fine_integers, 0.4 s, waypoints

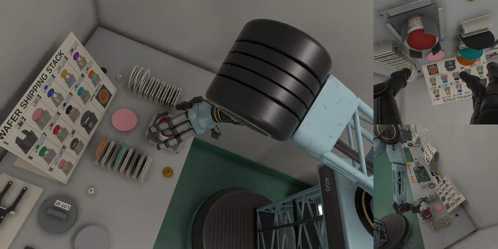R 572 -289 161, 70 -13 -70, 41 88 24, 110, tips 0 -68 176, 30 114 165, 0 65 178, -30 98 174. Camera 640 159 1008, -13 -45 -88, -98 -9 19
57247,-28872,16139,6155,22690,781,11038,0,-6830,17586,3034,11378,16542,0,6537,17790,-3034,9841,17424

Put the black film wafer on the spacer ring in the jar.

59755,-24311,16720,16147,17909,4937,11148,0,-6834,17576,3034,11419,16587,0,6585,17786,-3034,9541,17524
